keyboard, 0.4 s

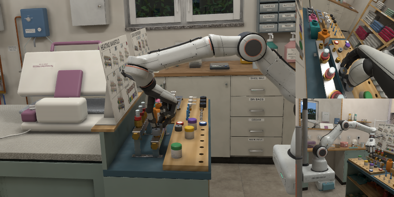R 17 466 1388, -12 99 8, 81 5 58, 23, tips 14 46 175, 34 88 177, 9 92 178, -14 57 88, -30 57 79. Base. Camera 1435, -1 25 97, 100 5 0

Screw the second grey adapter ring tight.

> e15 j1 x16 thumb 3 -1 0 middle 0 -1 0 ring 0 1 -4 little -1 1 -3
